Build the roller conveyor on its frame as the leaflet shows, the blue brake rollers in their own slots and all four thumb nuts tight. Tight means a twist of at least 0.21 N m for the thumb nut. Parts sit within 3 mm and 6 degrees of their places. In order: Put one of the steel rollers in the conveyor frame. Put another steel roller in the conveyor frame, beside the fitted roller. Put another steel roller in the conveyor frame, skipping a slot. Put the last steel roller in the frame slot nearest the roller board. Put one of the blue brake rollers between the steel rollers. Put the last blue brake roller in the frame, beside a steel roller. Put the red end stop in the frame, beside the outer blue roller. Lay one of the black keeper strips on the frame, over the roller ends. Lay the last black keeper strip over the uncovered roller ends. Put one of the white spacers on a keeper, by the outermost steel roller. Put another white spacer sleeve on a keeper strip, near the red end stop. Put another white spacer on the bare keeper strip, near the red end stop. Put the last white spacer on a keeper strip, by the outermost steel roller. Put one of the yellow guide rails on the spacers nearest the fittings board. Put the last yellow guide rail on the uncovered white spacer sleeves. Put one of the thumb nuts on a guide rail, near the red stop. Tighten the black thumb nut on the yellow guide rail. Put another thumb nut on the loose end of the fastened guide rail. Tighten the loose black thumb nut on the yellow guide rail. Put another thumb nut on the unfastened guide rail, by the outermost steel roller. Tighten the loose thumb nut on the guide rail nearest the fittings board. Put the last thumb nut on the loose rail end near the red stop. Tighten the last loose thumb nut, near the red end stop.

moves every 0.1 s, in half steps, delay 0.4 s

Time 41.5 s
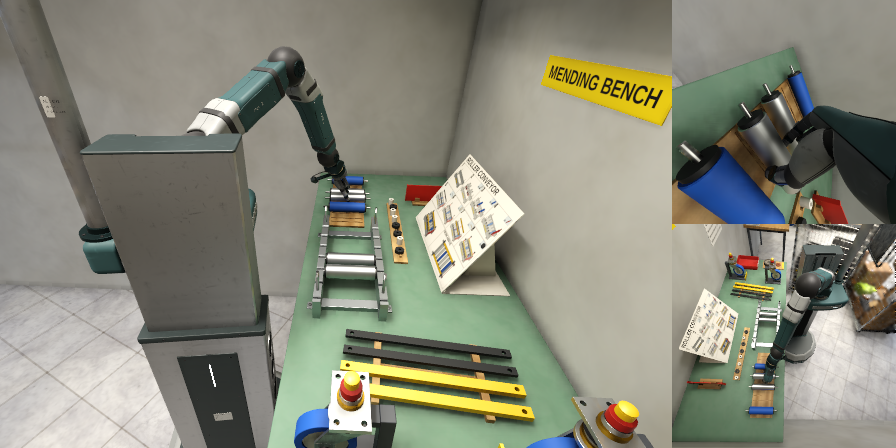C531 R515652554542590492504506600020t515522624i515570625m507544566e468529488

R504454405489502500500
R504456397487502498500
R504456394487502498500
R505458393486502500500
R504458394486502500500
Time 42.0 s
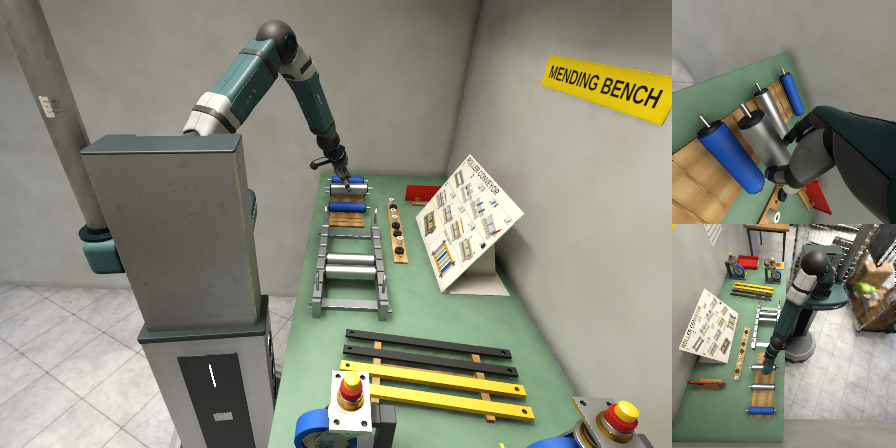C531 R515637541543589487503513599020t515522624i515570625m507545563e464514479

R503462393486502500500
R504468391486502500500
R504484388486502500500
R501502388486504500500
R500528392486504502500
